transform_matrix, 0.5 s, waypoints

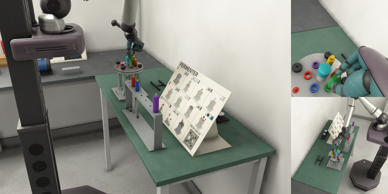R 424 292 254, -16 23 -96, 76 65 2, 5, tips 16 32 124, 16 61 125, 7 45 63, -10 43 56, -22 42 51. Base. Camera 75 -1169 711, 26 86 -43, 96 -28 0
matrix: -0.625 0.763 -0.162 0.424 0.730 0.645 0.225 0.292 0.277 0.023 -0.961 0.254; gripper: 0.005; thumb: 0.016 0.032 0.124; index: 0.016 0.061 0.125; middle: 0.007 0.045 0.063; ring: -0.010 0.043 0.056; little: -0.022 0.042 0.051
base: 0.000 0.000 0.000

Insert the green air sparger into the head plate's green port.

matrix: -0.624 0.765 -0.160 0.424 0.731 0.644 0.226 0.291 0.276 0.024 -0.961 0.230; gripper: 0.000; thumb: 0.017 0.045 0.120; index: 0.018 0.048 0.121; ring: -0.011 0.044 0.055
